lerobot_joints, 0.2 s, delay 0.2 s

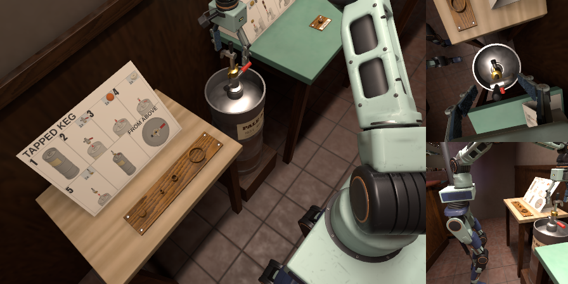R joints 50 64 52 64 -48 72 89, 605 -271 200, 0 0 -100, 100 -1 0, 105. Torso joints 413. Base. Camera 103 259 894, 41 -30 -86, -74 -66 -12
{"j1.pos": 50.0, "j2.pos": 64.2, "j3.pos": 52.2, "j4.pos": 64.3, "j5.pos": -48.1, "j6.pos": 71.9, "j7.pos": 88.7, "grip.pos": 76, "t1.pos": 413.0, "forward.pos": 0.0, "left.pos": 0.0, "turn_left.pos": 0.0}

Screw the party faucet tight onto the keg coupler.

{"j1.pos": 52.4, "j2.pos": 67.0, "j3.pos": 58.8, "j4.pos": 64.6, "j5.pos": -54.3, "j6.pos": 74.4, "j7.pos": 42.6, "grip.pos": 58, "t1.pos": 412.8, "forward.pos": -0.1, "left.pos": 0.1, "turn_left.pos": 0.0}
